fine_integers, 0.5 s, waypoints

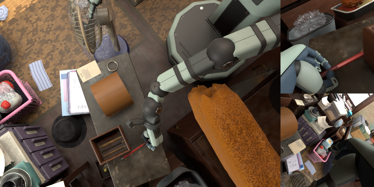R 548 -197 281, 0 0 -100, 100 0 0, 60, tips 13 -10 103, 13 88 104, 5 37 63, -8 34 56. L 703 226 -2, 48 1 -88, -2 -100 -3, 0, tips 15 -30 90, 16 -45 91, 6 -38 54, -8 -35 48. Camera 667 141 917, -7 -10 -99, -79 61 0
54760,-19684,28133,22213,22205,-36,6021,1273,-1031,10330,1303,8835,10404,501,3665,6251,-831,3377,5565,70294,22587,-212,-30261,478,-7690,0,1455,-2971,8978,1571,-4514,9144,560,-3765,5381,-828,-3510,4775

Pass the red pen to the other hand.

55799,-18790,27526,21520,22294,730,3562,1292,744,9217,1308,7076,9270,502,3675,6251,-856,3377,5505,69984,22644,4785,-30274,477,-7638,0,1431,-3165,9014,1573,-4200,9042,562,-3767,5414,-830,-3588,4802
